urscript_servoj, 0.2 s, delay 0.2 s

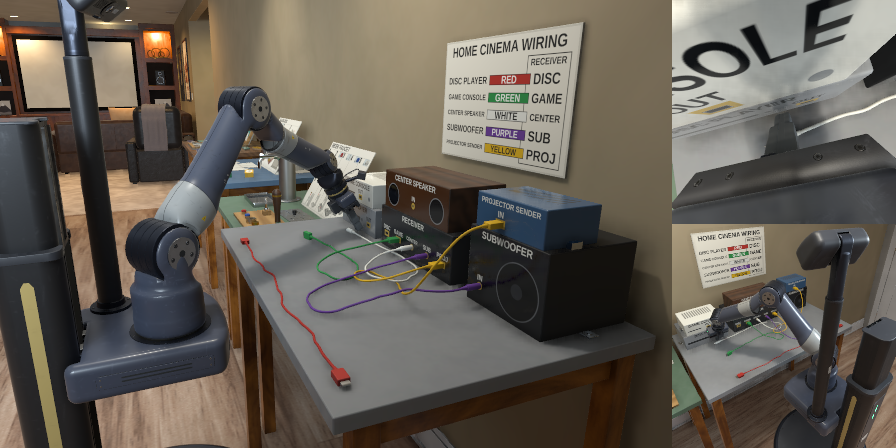R joints -33 48 66 -24 43 48, 629 294 23, 50 -1 -87, -1 -100 1, 0. Torso joints 378. Base. Camera 31 -1000 420, 36 89 -26, 93 -38 -1
servoj([-0.5752, 0.8313, 1.1541, -0.4207, 0.7583, 0.8336])
rq_move(255)
set_torso([0.378])
set_base([0.000, 0.000, 0.0000])

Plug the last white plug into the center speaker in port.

servoj([-0.5943, 0.8047, 1.2267, -0.4525, 0.7224, 0.8871])
